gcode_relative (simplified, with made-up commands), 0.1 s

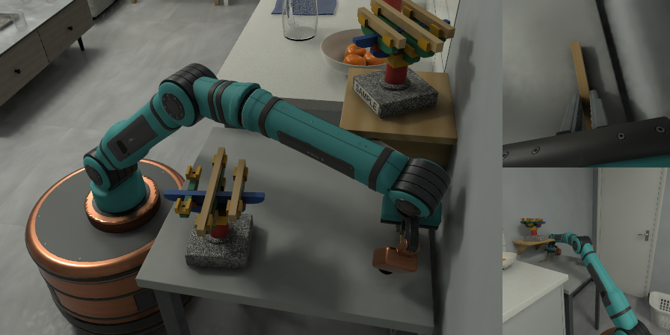R 941 -385 18, 5 43 -90, 99 -11 1, 13. Base. Camera 762 -1138 805, -15 76 -64, 99 14 -7

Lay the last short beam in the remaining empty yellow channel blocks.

G91 G1 X-0.7 Y-0.6 Z4.9 A0.0 B0.0 C0.0 S0.0
